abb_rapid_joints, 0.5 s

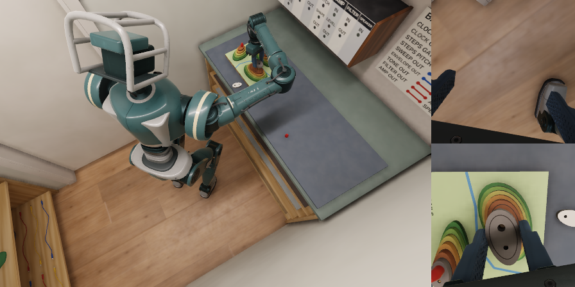R joints 94 46 -91 84 -91 101 156, 511 -297 919, -8 -15 -99, -88 47 0, 38. L joints 20 35 -114 48 -148 10 -102, 153 362 340, 0 1 -100, 0 -100 -1, 110. Torso joints 321. Base. Camera -278 -442 1773, 33 21 -92, 35 -93 -8
T_ROB_R: MoveAbsJ [93.9,45.6,-90.9,84.0,-91.4,101.2,155.9], vmax, fine, tool0;
T_ROB_R: g_MoveTo 37.7;
T_ROB_L: MoveAbsJ [20.0,35.4,-113.5,48.2,-148.1,10.4,-102.4], vmax, fine, tool0;
T_ROB_L: g_MoveTo 110.0;
Set_torso [321.0];
Set_base [0.0,0.0,0.0];

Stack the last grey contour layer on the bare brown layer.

T_ROB_R: MoveAbsJ [92.9,45.8,-91.2,84.3,-91.9,100.1,156.1], vmax, fine, tool0;
T_ROB_R: g_MoveTo 25.3;
Set_base [0.3,0.0,0.0];
